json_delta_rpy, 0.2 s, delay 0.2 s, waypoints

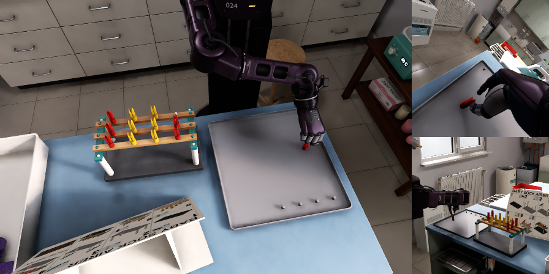R 458 229 66, 3 2 -100, 91 41 4, 11, tips 13 23 104, 13 56 105, 5 36 62, -9 34 55, -18 33 50. Base. Camera 943 -17 809, -53 -7 -84, -9 100 -3

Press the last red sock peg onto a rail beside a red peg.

{"arm": {"position": {"x": -0.3, "y": 0.1, "z": -27.9}, "rotation": {"roll": 0.0, "pitch": -0.4, "yaw": 0.9}, "grip": 0.02, "thumb": {"thumb_x": 0.1, "thumb_y": 6.9, "thumb_z": 0.0}, "index": {"index_x": 1.1, "index_y": -6.8, "index_z": 0.0}, "middle": {"middle_x": 0.4, "middle_y": 0.3, "middle_z": 0.5}, "ring": {"ring_x": 0.0, "ring_y": 0.0, "ring_z": 0.1}, "little": {"little_x": -0.1, "little_y": 0.3, "little_z": -0.7}}}
